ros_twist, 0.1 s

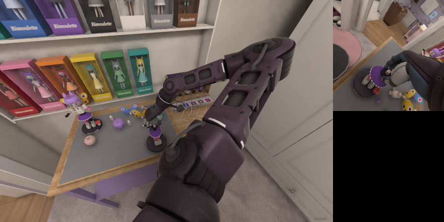R 251 -376 953, -2 1 -100, 71 70 -1, 19, tips 12 24 104, 19 55 105, 5 55 105, -9 36 47, -18 35 43. Base. Head -68 43. Camera 80 -110 1358, 28 -66 -70, -93 -38 -1

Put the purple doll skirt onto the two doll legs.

twist: {linear: {x: 0.000, y: 0.000, z: 0.000}, angular: {x: 0.00, y: 0.00, z: 0.00}}
gripper: {position: 0.004}
thumb: {thumb_x: 0.000, thumb_y: 0.000, thumb_z: 0.000}
index: {index_x: 0.000, index_y: 0.000, index_z: 0.000}
middle: {middle_x: 0.000, middle_y: 0.000, middle_z: 0.000}
ring: {ring_x: 0.000, ring_y: 0.000, ring_z: 0.000}
little: {little_x: 0.000, little_y: 0.000, little_z: 0.000}
cmd_vel: {linear: {x: 0.000, y: 0.000}, angular: {z: 0.00}}
head: {pan: 0.00, tilt: 0.00}
